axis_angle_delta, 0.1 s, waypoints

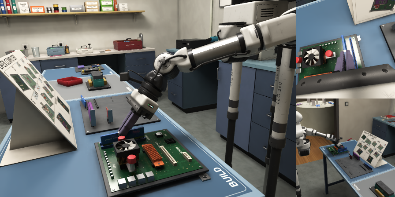R 750 251 55, 63 7 -77, 10 -99 -1, 5. Base. Camera 805 847 335, -21 -93 -30, -97 23 -5

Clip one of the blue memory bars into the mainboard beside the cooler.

position: 0.0 0.1 -1.6; rotation: -0.90 -0.09 0.43 0.1; gripper: 0.0
base: -0.1 0.0 0.0
